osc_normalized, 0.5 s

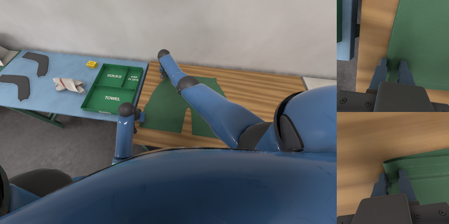R 735 -143 176, 18 -15 -97, -33 -94 9, 24. L 400 99 176, 12 -13 -98, -33 -94 8, 25. Base. Camera 88 -11 894, 42 -9 -90, -20 -98 0

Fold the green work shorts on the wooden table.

[-0.010, -0.024, 0.001, -0.059, 0.024, 0.003, 0.73, -0.009, -0.027, 0.001, -0.057, 0.019, 0.002, 0.74, 0.000, 0.000, 0.000]
